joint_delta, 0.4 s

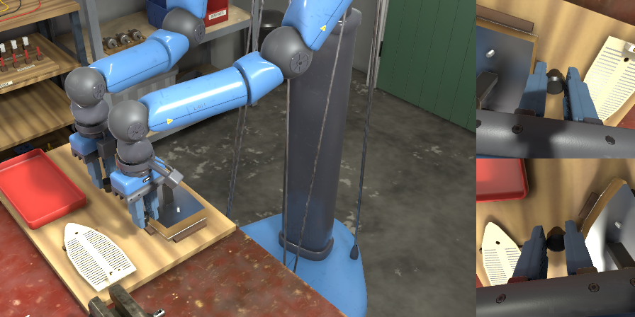R joints -2 10 88 0 -97 -78, 497 -201 876, -1 1 -100, -98 18 1, 24. L joints -30 31 56 0 -87 -71, 542 -46 875, -1 0 -100, 98 -18 -1, 23. Torso joints 785. Base. Camera 1129 570 1623, -67 -45 -59, -55 84 -1

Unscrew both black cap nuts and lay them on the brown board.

R505523393496586560491 L502566305498635433492 B500500500
